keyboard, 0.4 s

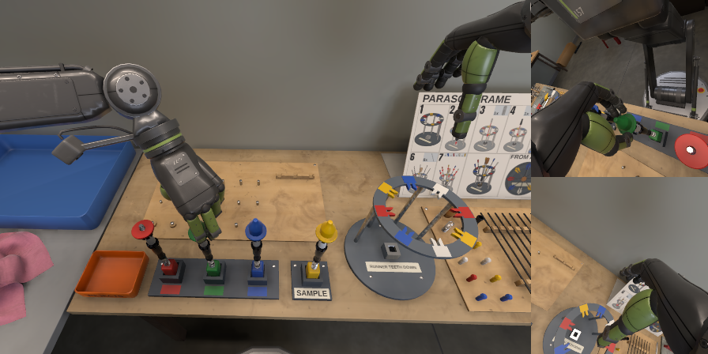R 252 207 322, 0 100 0, 0 0 100, 96, tips 15 -12 123, 21 106 124, 4 106 125, -13 107 122, -28 104 102. L -119 381 225, -1 100 0, -69 -1 72, 32, tips 16 -23 124, 24 -70 125, 6 -70 125, -10 -41 63, -21 -40 56. Base. Head 0 49. Camera 619, 0 75 66, 100 0 0

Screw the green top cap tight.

R> a1 s1 L> a1 s1 q19 x1 thumb -1 -1 0 ring 0 1 2 little 0 0 2
